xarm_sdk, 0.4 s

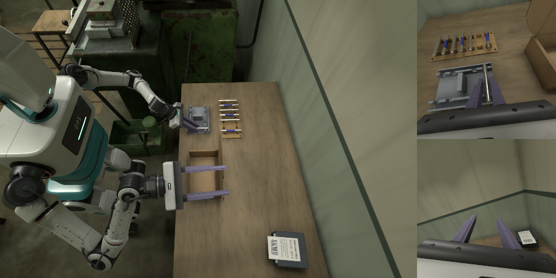R 646 -230 378, 99 10 -7, 6 -89 -45, 60. L 549 185 25, 65 0 -76, 1 -100 0, 20. Base. Camera 599 -436 965, 1 51 -86, 100 -2 0
right.set_servo_cartesian([645.5, -230.2, 378.3, -99.2, -62.6, -76.0])
right.set_gripper_position(396)
left.set_servo_cartesian([548.6, 185.2, 24.7, 179.8, -40.7, 0.5])
left.set_gripper_position(133)
base.move(0.0, 0.0, 0.0)

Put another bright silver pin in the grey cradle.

right.set_servo_cartesian([645.7, -230.3, 378.2, -99.2, -62.6, -76.0])
left.set_servo_cartesian([548.6, 185.1, 40.6, 179.8, -40.7, 0.6])
left.set_gripper_position(175)
base.move(0.2, 0.0, 0.0)
